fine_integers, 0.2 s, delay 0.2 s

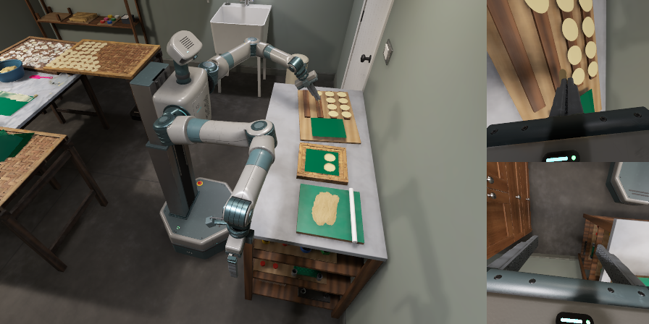R 496 -636 1049, 0 0 -100, 0 100 0, 128. L 670 498 971, 61 6 -79, 79 7 61, 2. Base. Camera 637 -1054 1971, -19 66 -72, 96 26 -1
49603,-63560,104931,2,-31377,23,12800,67007,49812,97073,17679,19368,6605,181,0,0,0

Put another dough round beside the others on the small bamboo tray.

49580,-63555,104962,0,-31393,5,12800,68820,37852,97040,18312,18304,6326,384,-5,0,4
